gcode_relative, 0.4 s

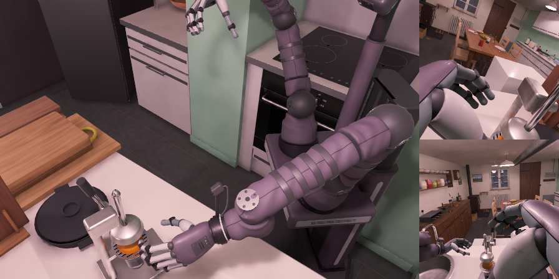R 427 -31 561, -14 76 -64, 80 46 38, 114, tips 15 -24 137, 21 109 141, 4 109 141, -13 110 136, -28 111 118. L 618 414 260, 73 -49 -48, -60 -79 -11, 62, tips 15 -4 140, 21 -81 141, 4 -81 141, -12 -82 136, -27 -83 121. Camera 525 845 953, -6 -74 -68, -100 8 1

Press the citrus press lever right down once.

T2 G91 G1 X56.7 Y-6.3 Z76.2 A-4.2 B-2.4 C-6.9 S56.8
T2 M100 (thumb) 0.0 -2.8 0.1
T2 M100 (index) 0.0 2.7 0.0
T2 M100 (middle) 0.0 2.0 -0.2
